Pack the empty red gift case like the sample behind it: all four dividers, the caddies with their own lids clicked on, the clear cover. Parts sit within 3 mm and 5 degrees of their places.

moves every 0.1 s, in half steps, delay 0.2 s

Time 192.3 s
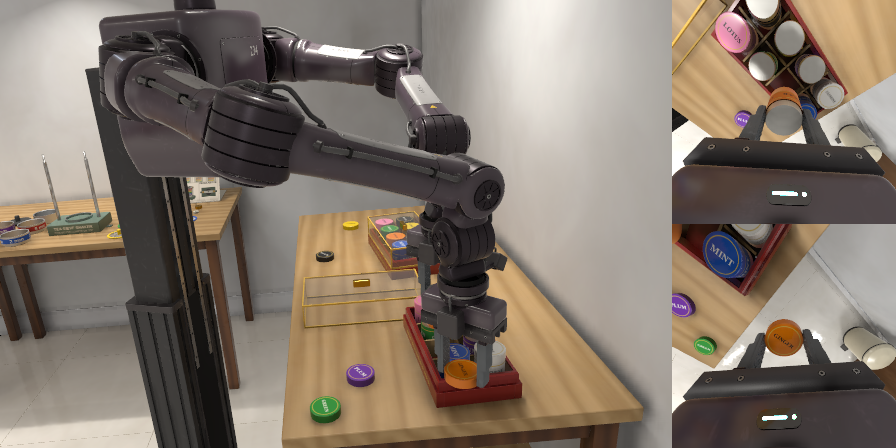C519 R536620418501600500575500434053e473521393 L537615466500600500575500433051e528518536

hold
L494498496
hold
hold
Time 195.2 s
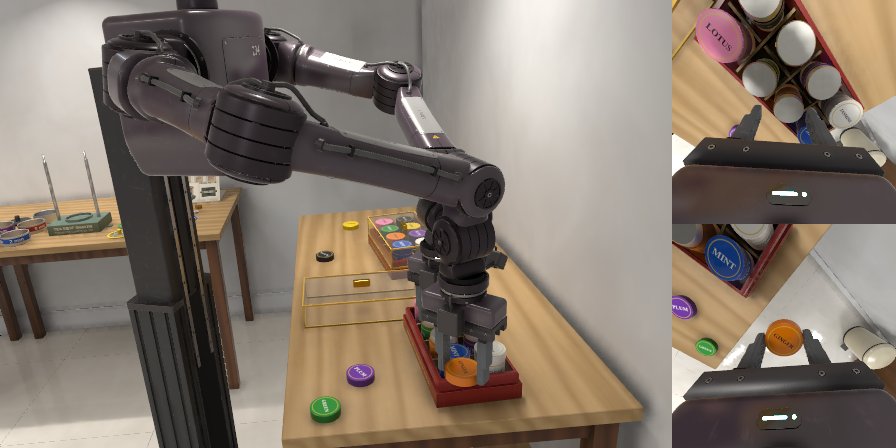C519 R536621421501600500575500434053e474521394 L537628472500600500574500433064e528525538

R508500612 L452504619501522502500
R506500609 L450506616501522502500
R505498607e544508566 L450504616500522500500e489484599
R504498605502498499500 L450504616500522500500e480480600
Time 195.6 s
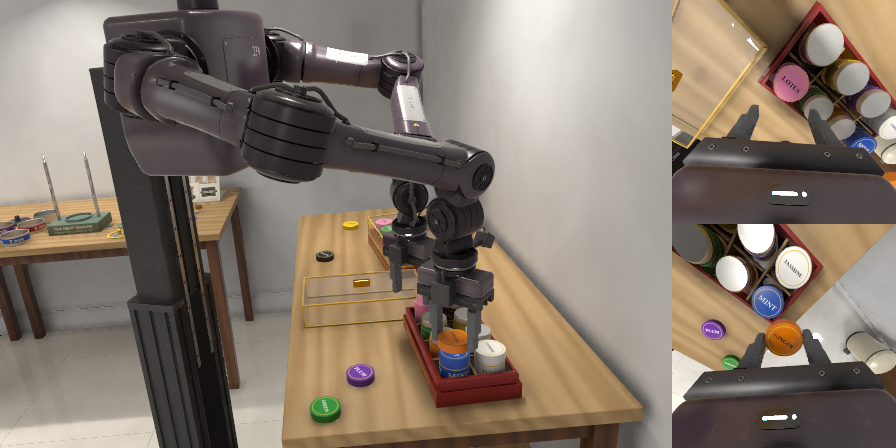C519 R538621443500600499575499434053e482525403 L527627498500600500562500422072e532522563

R504498590 L451504617500520500500
R502500565 L451504617501520502500
R499498533500500500500 L452504615501522502500e441496611
R499498507 L453504612500522500500e416506622
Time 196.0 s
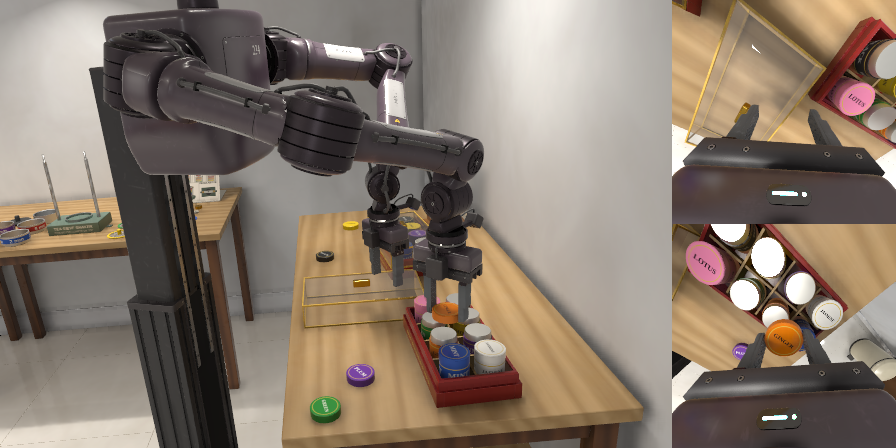C519 R540620465500600500576500435053e490526416 L516628524500600499549499413072e527518586

L450504611500522500500e394504623
R497498497 L451502613502520499500e382492609
L451504617502520499500
L453504617500522500500
